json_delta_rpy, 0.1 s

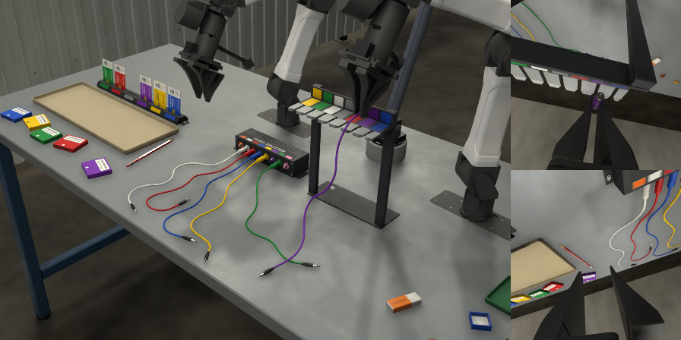R 310 -345 142, 51 6 -86, 6 99 11, 40. L 310 162 278, 52 1 -85, -9 100 -5, 9. Camera 1131 826 769, -55 -66 -51, -76 65 -1

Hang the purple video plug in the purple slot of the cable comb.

{"left": {"position": {"x": -1.0, "y": -0.3, "z": -4.7}, "rotation": {"roll": 0.6, "pitch": 0.3, "yaw": 0.1}, "grip": 0.00}}
